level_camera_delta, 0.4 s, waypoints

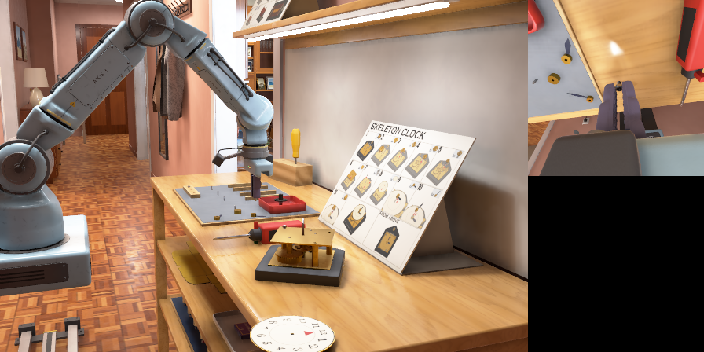R -22 293 1332, 0 100 1, 32 1 -95, 8. Base. Camera 387, 0 19 98, 100 0 0

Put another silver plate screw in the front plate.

R571490376499500500492
